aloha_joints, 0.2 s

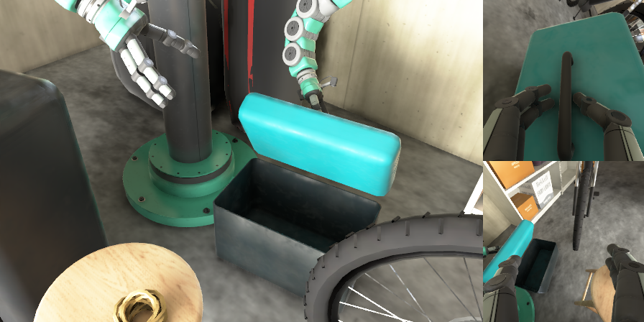R joints 52 13 26 35 34 5 -55, 484 -401 788, 66 40 -64, 49 -87 -4, 126, tips 0 -75 146, 12 74 147, -12 74 147. L joints -4 36 18 30 -55 -31 115, 482 125 414, 74 -40 -54, 14 -69 71, 29, tips 0 23 145, 12 -26 147, -12 -21 146. Camera 988 -799 1114, -52 57 -63, 74 67 0
[-0.071, 0.637, 0.320, 0.519, -0.955, -0.533, 2.011, 0.23, 0.000, 0.023, 0.145, 0.012, -0.026, 0.147, -0.012, -0.021, 0.146, 0.904, 0.228, 0.449, 0.611, 0.596, 0.080, -0.960, 1.00, 0.000, -0.075, 0.146, 0.012, 0.074, 0.147, -0.012, 0.074, 0.147]

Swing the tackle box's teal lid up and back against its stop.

[-0.067, 0.636, 0.321, 0.519, -0.960, -0.532, 2.008, 0.26, 0.000, 0.027, 0.146, 0.012, -0.022, 0.147, -0.012, -0.023, 0.147, 0.904, 0.228, 0.449, 0.611, 0.596, 0.080, -0.960, 1.00, 0.000, -0.075, 0.146, 0.012, 0.074, 0.147, -0.012, 0.074, 0.147]
